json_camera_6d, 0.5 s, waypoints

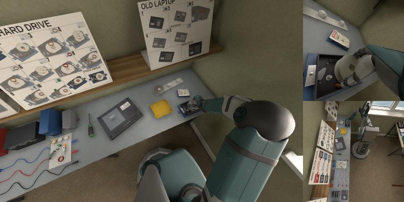R 350 25 832, 2 45 89, 31 -85 42, 91, tips 15 -6 124, 21 99 126, 4 100 125. Base. Head 68 62. Camera 801, 0 -47 -88
{"arm": {"position": [0.350, 0.025, 0.832], "rotation": [-0.949, -0.273, 0.157, 0.314, -0.849, 0.424], "gripper": 0.091, "thumb": [0.015, -0.006, 0.124], "index": [0.021, 0.099, 0.126], "middle": [0.004, 0.100, 0.125]}, "base": [0.000, 0.000, 0.000], "head": [1.185, 1.083]}

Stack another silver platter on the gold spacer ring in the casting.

{"arm": {"position": [0.349, 0.028, 0.836], "rotation": [-0.952, -0.262, 0.161, 0.306, -0.853, 0.423], "gripper": 0.087, "thumb": [0.016, -0.004, 0.125], "index": [0.021, 0.098, 0.126], "middle": [0.004, 0.099, 0.125]}, "base": [0.000, 0.000, 0.000], "head": [1.184, 1.082]}
